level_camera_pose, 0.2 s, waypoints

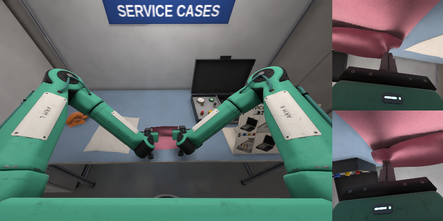R 88 586 408, -2 58 82, -100 0 -2, 2. L -99 585 391, -2 58 81, -100 1 -2, 2. Base. Head 0 46. Camera 661, 0 72 69, 100 0 0
R522646352498558582400500498002 L475646348498558581400501498002 B500500500 E500500

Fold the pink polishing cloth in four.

R522649348499557582400500499000 L475649344498556583400500498000
